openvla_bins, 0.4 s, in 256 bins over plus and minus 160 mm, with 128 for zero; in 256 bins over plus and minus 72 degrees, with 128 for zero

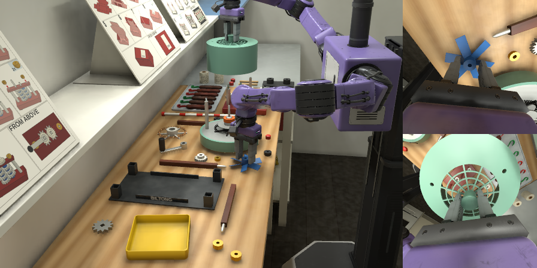R 129 -404 1820, 3 91 41, -75 -25 62, 35. L 148 78 1454, 3 91 41, -74 -25 62, 42. Base. Camera 704, -3 -91 -41

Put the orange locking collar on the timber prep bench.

128 128 128 128 128 128 68 128 117 125 128 128 128 113 128 128 128
